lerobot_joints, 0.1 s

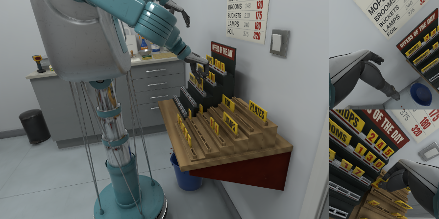R joints 56 38 -93 110 13 -76 93, 444 -148 187, 8 -1 -100, 99 -12 9, 0, tips 15 41 125, 16 56 126, 7 44 66. L joints 48 46 -38 129 43 -101 53, 432 221 398, 0 0 -100, -100 0 0, 96, tips 15 12 123, 21 -106 124, 4 -106 125. Torso joints 542. Base. Camera 164 -1015 479, 11 90 -42, 98 -16 -9
{"right_j1.pos": 56.5, "right_j2.pos": 37.8, "right_j3.pos": -92.9, "right_j4.pos": 109.6, "right_j5.pos": 12.8, "right_j6.pos": -76.5, "right_j7.pos": 93.2, "right_grip.pos": 0, "right_thumb_x.pos": 14.9, "right_thumb_y.pos": 40.9, "right_thumb_z.pos": 124.5, "right_index_x.pos": 16.1, "right_index_y.pos": 55.5, "right_index_z.pos": 125.7, "right_middle_x.pos": 6.8, "right_middle_y.pos": 43.9, "right_middle_z.pos": 65.9, "left_j1.pos": 47.7, "left_j2.pos": 46.3, "left_j3.pos": -38.4, "left_j4.pos": 128.9, "left_j5.pos": 42.6, "left_j6.pos": -100.9, "left_j7.pos": 53.3, "left_grip.pos": 100, "left_thumb_x.pos": 15.2, "left_thumb_y.pos": 12.0, "left_thumb_z.pos": 123.1, "left_index_x.pos": 21.2, "left_index_y.pos": -105.7, "left_index_z.pos": 124.2, "left_middle_x.pos": 4.1, "left_middle_y.pos": -106.2, "left_middle_z.pos": 125.3, "t1.pos": 542.3, "forward.pos": 0.0, "left.pos": 0.0, "turn_left.pos": 0.0}

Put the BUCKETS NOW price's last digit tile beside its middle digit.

{"right_j1.pos": 56.9, "right_j2.pos": 31.8, "right_j3.pos": -92.6, "right_j4.pos": 102.9, "right_j5.pos": 13.4, "right_j6.pos": -75.8, "right_j7.pos": 92.8, "right_grip.pos": 0, "right_thumb_x.pos": 15.4, "right_thumb_y.pos": 47.4, "right_thumb_z.pos": 122.4, "right_index_x.pos": 17.1, "right_index_y.pos": 48.7, "right_index_z.pos": 123.4, "right_middle_x.pos": 6.7, "right_middle_y.pos": 43.9, "right_middle_z.pos": 65.7, "left_j1.pos": 47.7, "left_j2.pos": 46.3, "left_j3.pos": -38.4, "left_j4.pos": 128.9, "left_j5.pos": 42.6, "left_j6.pos": -100.9, "left_j7.pos": 53.4, "left_grip.pos": 100, "left_thumb_x.pos": 15.2, "left_thumb_y.pos": 12.0, "left_thumb_z.pos": 123.1, "left_index_x.pos": 21.2, "left_index_y.pos": -105.7, "left_index_z.pos": 124.2, "left_middle_x.pos": 4.1, "left_middle_y.pos": -106.2, "left_middle_z.pos": 125.3, "t1.pos": 542.5, "forward.pos": 0.0, "left.pos": 0.0, "turn_left.pos": 0.0}
